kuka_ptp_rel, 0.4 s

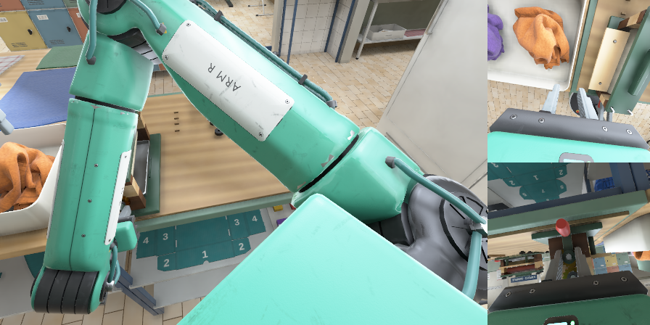R joints 113 -6 -129 120 -116 97 -22, 501 -44 70, 74 -44 -51, 50 86 0, 23. L joints 103 13 -89 63 99 -98 20, 704 49 240, 1 -1 -100, -51 -86 0, 34. Torso joints 629. Base. Head -44 47. Camera 111 -52 534, 49 -47 -73, -69 -72 0

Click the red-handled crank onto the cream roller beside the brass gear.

R: PTP_REL {A1 -0.14, A2 -0.66, A3 0.85, A4 0.50, A5 0.80, A6 0.79, A7 0.79}
R: GRIP(0.4)
L: PTP_REL {A1 0.06, A2 0.21, A3 0.04, A4 0.39, A5 0.03, A6 0.01, A7 0.19}
